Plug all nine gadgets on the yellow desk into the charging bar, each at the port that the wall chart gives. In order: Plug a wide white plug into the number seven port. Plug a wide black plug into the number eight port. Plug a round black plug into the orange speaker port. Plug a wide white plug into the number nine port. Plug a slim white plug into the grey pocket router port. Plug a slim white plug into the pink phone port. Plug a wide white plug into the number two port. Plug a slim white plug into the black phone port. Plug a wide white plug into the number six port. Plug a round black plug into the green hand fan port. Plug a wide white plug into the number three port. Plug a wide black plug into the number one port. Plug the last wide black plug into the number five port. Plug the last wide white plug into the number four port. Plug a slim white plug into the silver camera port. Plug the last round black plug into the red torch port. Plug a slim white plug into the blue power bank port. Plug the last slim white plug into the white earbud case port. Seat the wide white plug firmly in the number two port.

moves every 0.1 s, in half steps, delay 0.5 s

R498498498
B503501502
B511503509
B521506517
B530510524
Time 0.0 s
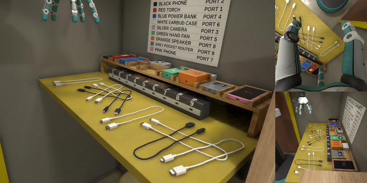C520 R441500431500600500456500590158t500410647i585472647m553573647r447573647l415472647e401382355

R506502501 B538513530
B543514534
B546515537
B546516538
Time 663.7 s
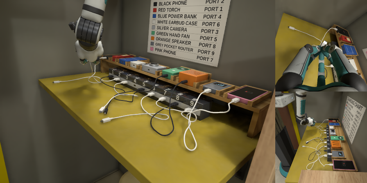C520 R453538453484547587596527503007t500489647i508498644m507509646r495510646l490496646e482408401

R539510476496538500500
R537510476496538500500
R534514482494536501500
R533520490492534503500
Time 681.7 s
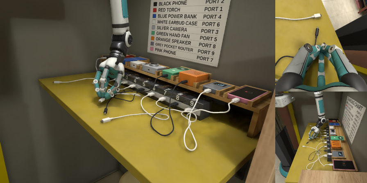C520 R473565417482576438415520549008t500488646i507497644m507510646r494510646l490495646e466418440

R516476468492462499500
R516478486492462499500m498496498
R516478502490464497500
R517480508490464497500
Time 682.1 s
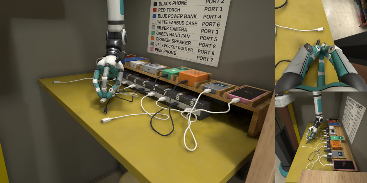C520 R476560405497573432406521527009t500488646i508498645m507510646r494510646l490496646e466413438

R517480508492464497500
R517480508493464495500
R519478508493464495500
R517480508494464495500m497496498l503502498
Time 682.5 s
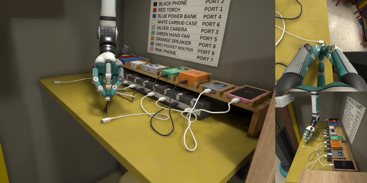C520 R480556400517569429403522498009t500488647i508498645m507510646r493511646l490496646e463411440

R517480506494464495500
R517480508494464495500
R517482508495462493500
R511488511496462496500
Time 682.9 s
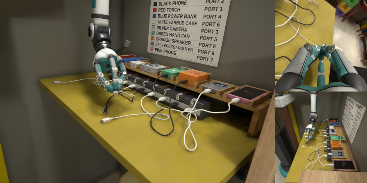C520 R485551402538564433408524470009t500488647i508498645m507510646r493511646l490496646e460409444

R506494517498464498500
R503498523500464500500
R501502524502462502500
R501502524502462502500
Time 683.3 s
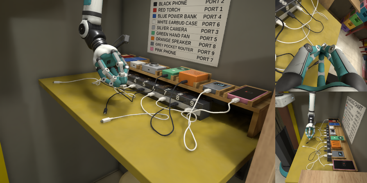C520 R490547405557559444420525445009t500488647i508498645m507510647r493511646l490496646e458408445

R501502522502464502500i499500499
R501502522502464502500
R501502524502462502500
R501502524502462502500
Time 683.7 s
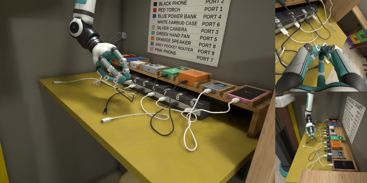C520 R492546411572558461439525425009t500488647i508498645m507510647r493511646l490496646e458409446

R503502523502462502500
R503500525500462502500
R505500525500464502500
R513498530499466506500
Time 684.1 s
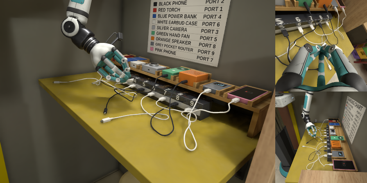C520 R492546417578560483462524411009t500488647i508497645m507510647r493511646l490496646e461410443

R518496532497466508500
R522492535497466508500
R522490535497466508500
R524490535495466507500
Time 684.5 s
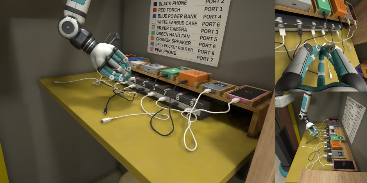C520 R493547424579561506488524404009t500488647i508497644m507510647r493511646l490496646e467411437

R524492537493466507500
R524492537493468507500
R524492537493468507500
R522492535493472505500
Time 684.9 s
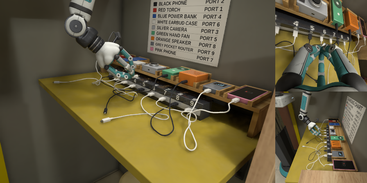C520 R497546432572566524512522403009t500488647i508497644m507510647r493511646l490496646e471405427

R523494529494478503500
R520498522498486502500
R515500514500492502500
R507498507
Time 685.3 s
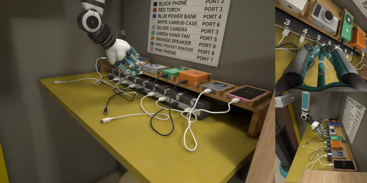C520 R502545441560571537535518408009t500488647i508497644m507510647r493511646l490496646e471399421

hold
hold
hold
R498498498502500502500
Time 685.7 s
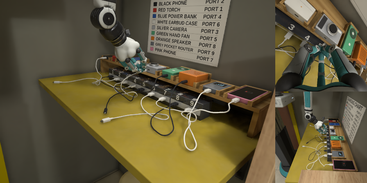C520 R506545448553573542548515413009t500488647i508497644m507510647r493511646l490496646e471397420

R500498500502498504500t500503498
R502498504501496506500
R504498504503496510500
R504498502503498508500
R502498500501498506500i499501500
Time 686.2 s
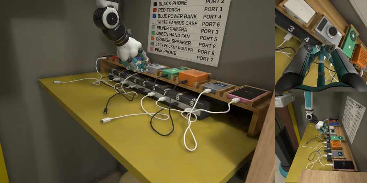C520 R507545449552574543548516414009t500488647i508497644m507510647r493511646l490496646e471396420

R498498500
hold
hold
hold
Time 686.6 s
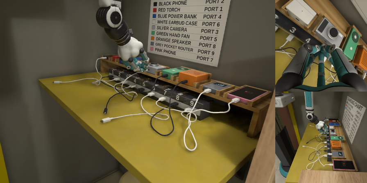C520 R507545450547576545549520415009t500487646i508497644m507510647r493511646l490496646e471395418

R500498500
R500500502
R502500502
R502498502
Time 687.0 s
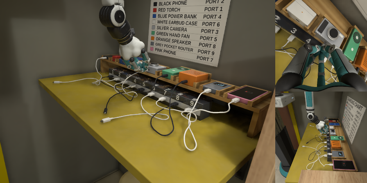C520 R507545450545577546549521416009t500487646i508497645m507510647r493511646l490496646e471395418

R504498502
R504498502
R504498502
hold
hold
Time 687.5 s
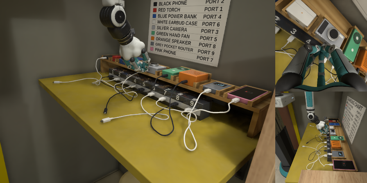C520 R508545451545577546549521416009t500487646i508497645m507510647r493511646l490496646e471395418

R504496500502500498500i500501499
R506494501
R506494503502500498500
R508494503502500496500
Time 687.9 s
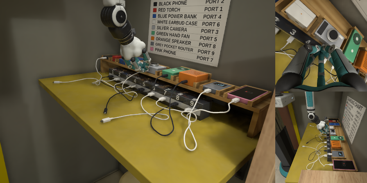C520 R508545451545577545549521416009t500487646i508497645m506510647r493511646l489496646e471395418

R511496505
R513496508502500498500
R513496510
R513496510
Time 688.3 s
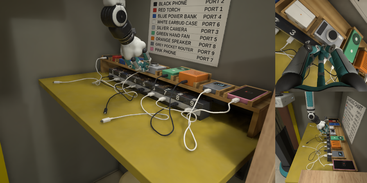C520 R509544451545577546550522416009t500487646i509497644m506510646r492511646l489495646e471395418

hold
R509496507
hold
hold
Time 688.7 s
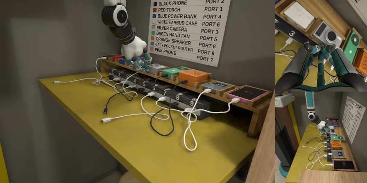C520 R510544452545576547550522416010t500488646i509498644m506510646r491511647l488496647e471395418

R504498502t500503499
R500498498
R498498498t500502499i501500500m499498498r504496498l504501498
R498498498t500499499i504499501m501500499r502499499l500500499
R498498498t500494500i509497502m504504500r498503500l495499500
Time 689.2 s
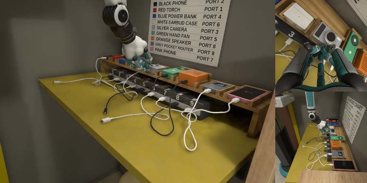C520 R510544452545576546550522416010t500488646i509498644m505510646r490511647l487496647e471395418

R496496496t500498500i506498502m502501500r500501499l498500500
R491494493t500496501i507498502m503504501r498503500l495499501
R487490488i503499501m502502501
R484484484498502500500t500494500i505498500m504505500r497505500l494498500
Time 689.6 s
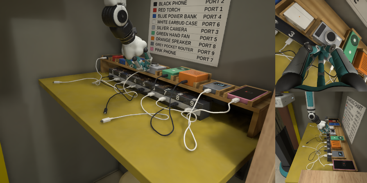C520 R510544452546576547550522416010t500487646i509497644m506511646r492511647l488496646e471395418

R478478481t500499500i501499500m501501500r499501500l499499500
R472466477t500496500i503499500m503503500r498503500l496499500
R473462475498502500500t500495500i504498500m504504500r497504500l495498500
R480476480498508502500t500495500
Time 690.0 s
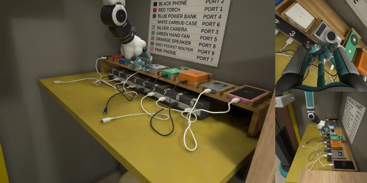C520 R508543451546575547550522416018t500483647i517495647m509514647r490514646l484495647e471394417

R487496486500514502500m502503500l497499500
R489508487500522500500
R488512483500530500500
R484514478500534500500
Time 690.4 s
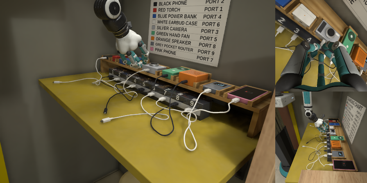C520 R503536446547576545549520415026t500478647i520494646m512517646r488517646l480494647e467387415

R484514478500536500500
R484514478498536500500
R484512478498536498500
R485512476500538498500
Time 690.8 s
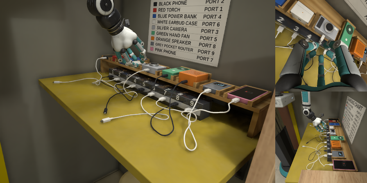C520 R501537443553577537534521408033t500475647i523492646m514519646r486520646l477493646e466387419

R485510476500538500500
R486506478500536500500
R486504478498536500500
R486502478498536500500
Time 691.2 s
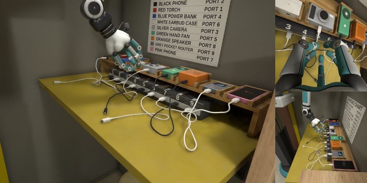C520 R498540438561577521508520402033t500475647i523492646m514520646r486520646l477493646e463391427

R486500478500536500500
R486500478500538500500
R488498479500536500500
R487500476500536500500
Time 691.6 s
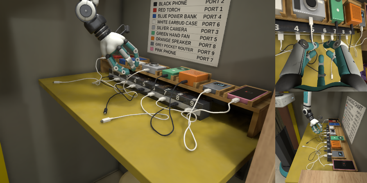C520 R495542432564577503480520404033t500475647i523492646m514520646r486520646l477493646e459393434

R489500477500536500500
R488500479498536502500
R487500476498536502500
R489500477500536500500
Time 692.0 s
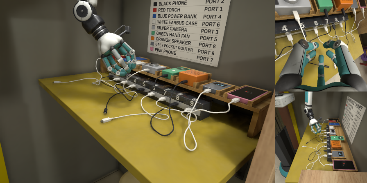C520 R492542428563577485455520413033t500475647i523492646m514520646r486520646l477493646e455393439

R489500477500536500500
R489498477500538500500
R489500477500536500500
R489500477500536500500
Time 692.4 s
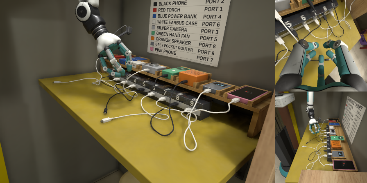C520 R489543423556577468432520429033t500475647i523492646m514520646r486520646l477493646e453393441

R489500477500536500500
R489504477500536500500
R489510477500536500500
R489524475500536502500
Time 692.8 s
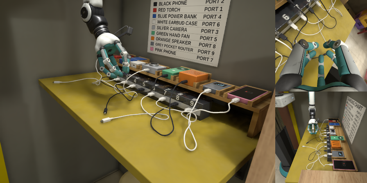C520 R486543418545577454415520451033t500475647i523492646m514520646r486520646l477493646e454393441

R489538475500536502500
R489546475500538500500
R489550477500536500500
R489552477500534500500
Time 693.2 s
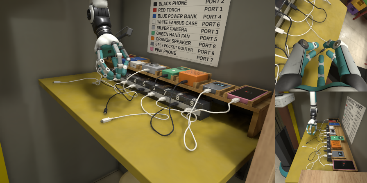C520 R483544413531577444405520476033t500475647i523492646m514520646r486520646l477493646e456395440

R491548477500532500500
R492536481500526500500
R495524487502518500500
R497510494
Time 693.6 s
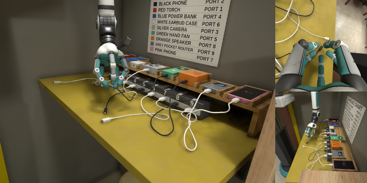C520 R480554407513577437402520503033t500475647i523492646m514520646r486520646l477493646e462405439

hold
R498498498500500500500
hold
R500500498
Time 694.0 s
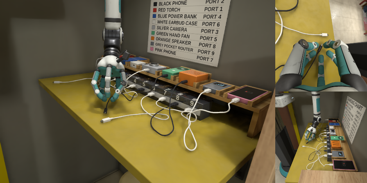C520 R478563404500577436405520523033t500475647i523492646m514520646r486520646l477493646e468414436

R497506494500496500500
R495514491500492500500
R493520489500490500500
R495524489500492498500
R497520494
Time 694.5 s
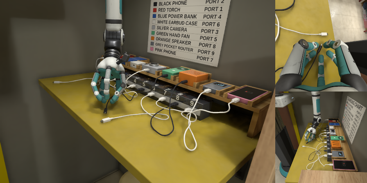C520 R478563404500577436405519524033t500475647i523492646m514520646r486520646l477493646e468414436

R498514498500498500500t500502500i499501500m499499500r500499500l501500500
R498512504t500505500i496502500m497496500r502496500l504501500
R497514510t500505500i492503500r504494501l504502500
R499514508t500505500i496501500m497496500r500498501l502503501
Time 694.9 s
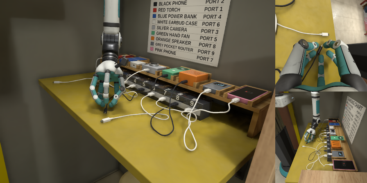C520 R477568402504577436404520518033t500475647i523492646m514520646r486520646l477493646e468418437

R500510502t500505500i495501500m497496500r499497502l500503502
R500508498t500505500i496501500m497496500r497498502l499503502
Rt500502499i497501499m499498499r496499501l496503501
R498506498t500505497i492503496m496494496r499495499l501504499
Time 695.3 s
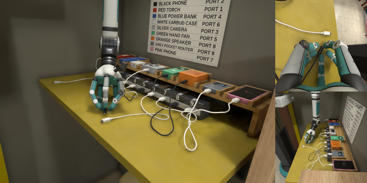C520 R477571403505576436403520517024t500479647i520494647m512517647r492516645l484492645e468421438

Rt500505497m495494496r499495499l502504499
Rt500506497i493503496m494493496r500494498l503505499
R498504496t500504498i496501498m495496497r499496499l501504500
hold
